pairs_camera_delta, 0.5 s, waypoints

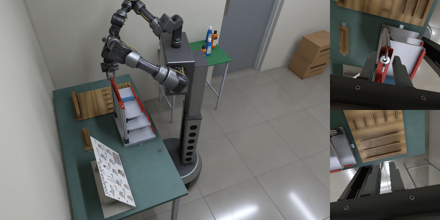R -368 -422 2039, -6 71 71, -38 -67 64, 18. L -372 -224 1839, -4 69 72, 93 -23 28, 32. Base. Camera 2428, 3 -70 -72

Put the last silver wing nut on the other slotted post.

R: position x=+0 y=+1 z=-1 rotation rx=-0.4 ry=+0.5 rz=+0.2 | L: position x=+3 y=-23 z=-32 rotation rx=+0.0 ry=-0.2 rz=-0.3 | base forward=+0 left=+0 turn_left=-0.1
